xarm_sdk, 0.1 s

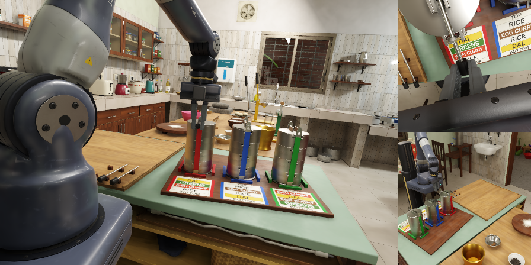R 417 -205 190, 1 0 -100, -8 -100 0, 14. Base. Camera -252 -233 316, 98 3 -22, 5 -99 9
arm.set_servo_cartesian([417.4, -205.3, 190.1, 179.9, -0.5, -4.8])
arm.set_gripper_position(111)
base.move(0.0, 0.0, 0.0)

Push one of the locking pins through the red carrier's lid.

arm.set_servo_cartesian([433.1, -205.9, 189.7, 179.9, -0.7, -4.8])
arm.set_gripper_position(54)
base.move(0.1, 0.2, 0.0)
